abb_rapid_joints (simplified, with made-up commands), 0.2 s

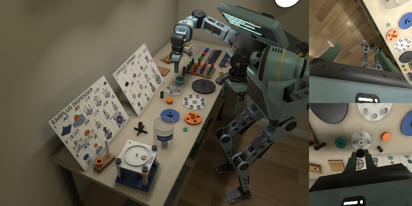R joints 137 59 -107 115 -80 86 -99, 452 -295 170, -1 0 -100, 46 89 -1, 24. L joints 12 135 35 113 135 -85 41, 398 290 356, 0 -1 -100, 0 -100 1, 110. Torso joints 407. Base. Camera 910 1055 1048, -18 -76 -63, -97 22 1
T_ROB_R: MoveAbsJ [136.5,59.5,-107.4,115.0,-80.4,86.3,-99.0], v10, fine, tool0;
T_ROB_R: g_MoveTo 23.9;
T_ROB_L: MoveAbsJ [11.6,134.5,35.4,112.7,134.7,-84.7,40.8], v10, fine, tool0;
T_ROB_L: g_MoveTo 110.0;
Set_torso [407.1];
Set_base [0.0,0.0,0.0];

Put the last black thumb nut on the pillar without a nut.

T_ROB_R: MoveAbsJ [136.5,59.3,-107.4,114.8,-80.4,86.3,-98.9], v50, fine, tool0;
T_ROB_R: g_MoveTo 14.0;
T_ROB_L: MoveAbsJ [11.5,134.5,35.4,112.6,134.7,-84.7,40.7], v60, fine, tool0;
Set_base [5.0,12.6,-0.6];
